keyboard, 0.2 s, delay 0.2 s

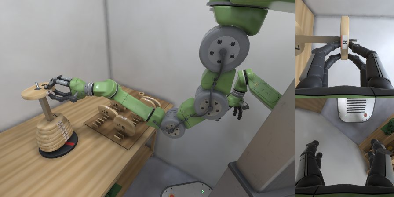R 510 490 640, 0 100 0, -98 0 -19, 126, tips 18 -74 147, 18 74 147, -18 74 147, -18 -74 147. L -390 309 522, -100 2 -5, -2 -100 0, 11, tips 18 13 145, 18 -15 145, -18 -14 146, -18 13 146. Base. Camera 637, 4 53 85, 100 -8 0

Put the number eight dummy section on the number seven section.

L> f40 x11
